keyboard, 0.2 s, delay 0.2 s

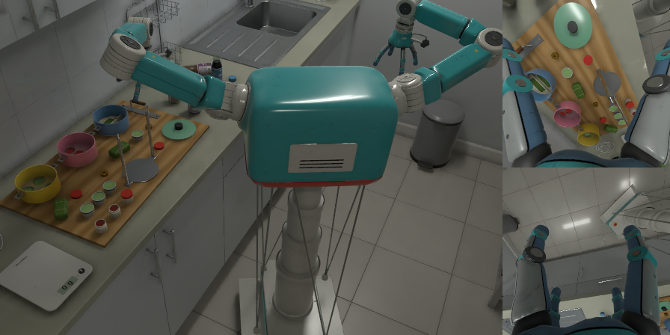R 538 867 1584, 1 100 0, -100 1 -6, 126, tips 0 -73 123, 72 0 123, 0 72 123, -72 0 123. L -331 899 1437, 0 100 0, 98 0 -20, 126, tips 0 105 99, 102 0 102, 0 -102 103, -104 0 100. Base. Camera 1167, 1 66 75, 100 -2 0

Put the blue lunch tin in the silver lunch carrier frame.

R> a1 L> r1 s2 B 3 -1 0.6
